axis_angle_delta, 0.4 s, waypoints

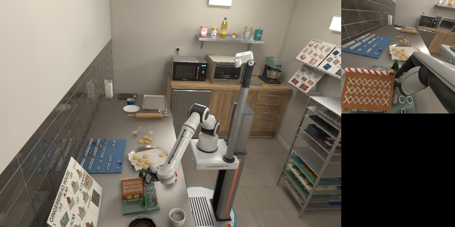R 543 345 69, 44 -11 -89, -15 -99 5, 3, tips 22 49 176, 23 83 178, 9 64 89, -15 61 79, -31 60 72. Base. Camera 558 1387 1100, -12 -88 -46, -99 11 6

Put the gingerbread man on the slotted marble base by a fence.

position: -0.4 0.1 0.9; gripper: 0.4; thumb: 0.0 0.0 0.0; index: -0.1 0.2 0.0; middle: 0.0 -0.2 1.2; ring: 0.0 -0.4 0.9; little: 0.1 -0.3 0.7
base: 0.0 0.0 0.0
